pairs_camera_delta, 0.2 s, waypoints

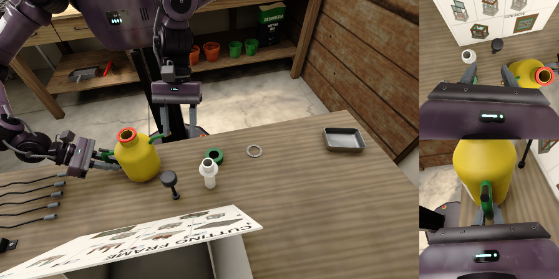R -292 77 681, 82 27 51, 15 75 -64, 16. L -76 -21 548, 0 94 35, -99 -4 12, 56. Base. Camera 1375, -6 -64 -76

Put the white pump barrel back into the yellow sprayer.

R: position x=+0 y=+0 z=+0 rotation rx=-0.1 ry=+0.1 rz=+0.0 grip=-16 | L: position x=+47 y=+12 z=+0 rotation rx=-0.9 ry=-3.7 rz=-4.3 grip=-1 | base forward=+0 left=+0 turn_left=+0.0
